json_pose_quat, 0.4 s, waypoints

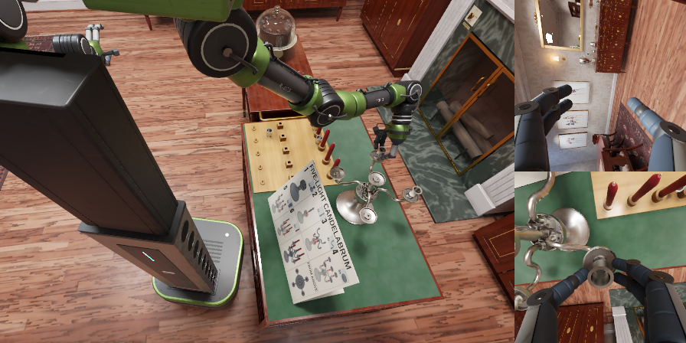R 309 -762 1019, -2 3 -100, 98 20 -2, 32, tips 0 -24 145, 12 25 146, -12 25 146. L 502 325 1233, 95 24 -18, -17 -4 -98, 80, tips 0 49 146, 12 -48 147, -12 -48 147. Base. Camera -347 -345 1817, 53 5 -85, 12 -99 2
{"right": {"position": [0.309, -0.762, 1.019], "rotation": [0.019, -0.631, -0.775, -0.005], "gripper": 0.032, "thumb": [0.000, -0.024, 0.145], "index": [0.012, 0.025, 0.146], "middle": [-0.012, 0.025, 0.146]}, "left": {"position": [0.502, 0.325, 1.233], "rotation": [0.507, -0.605, 0.473, -0.392], "gripper": 0.080, "thumb": [0.000, 0.049, 0.146], "index": [0.012, -0.048, 0.147], "middle": [-0.012, -0.048, 0.147]}, "base": [0.000, 0.000, 0.000]}

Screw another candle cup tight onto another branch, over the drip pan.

{"right": {"position": [0.308, -0.761, 1.019], "rotation": [0.021, -0.519, -0.854, -0.004], "gripper": 0.031, "thumb": [0.000, -0.025, 0.145], "index": [0.012, 0.024, 0.146], "middle": [-0.012, 0.024, 0.146]}, "left": {"position": [0.501, 0.325, 1.233], "rotation": [0.506, -0.605, 0.473, -0.393], "index": [0.012, -0.048, 0.146], "middle": [-0.012, -0.048, 0.146]}}
